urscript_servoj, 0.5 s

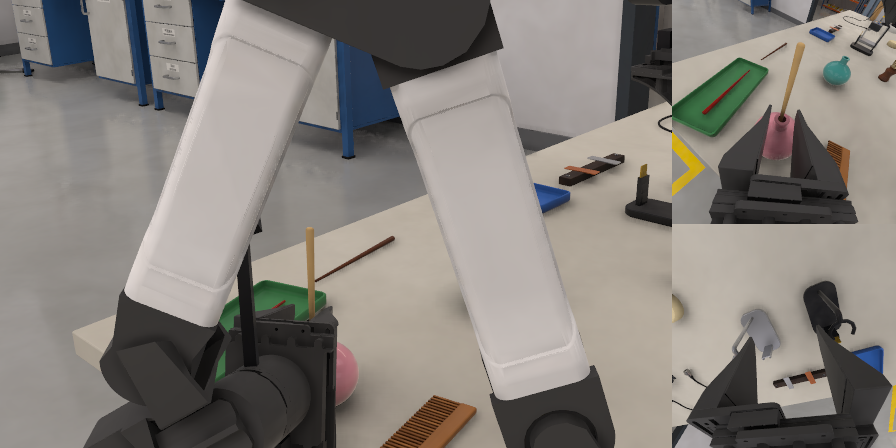R joints 1 27 73 83 91 0, 398 -296 916, -4 -2 -100, -2 100 -2, 75. L joints -56 17 138 56 21 58, 306 357 886, 67 -67 -31, -71 -71 1, 30. Camera -254 651 1206, 81 -47 -36, -52 -85 -5
servoj([0.0240, 0.4728, 1.2665, 1.4428, 1.5938, 0.0053]) # right
rq_move(0) # right
servoj([-0.9791, 0.2983, 2.4070, 0.9700, 0.3702, 1.0121]) # left
rq_move(154) # left

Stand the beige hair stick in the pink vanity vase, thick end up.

servoj([-1.1364, 0.3617, 2.2755, 1.3143, 0.4686, 0.7053]) # left
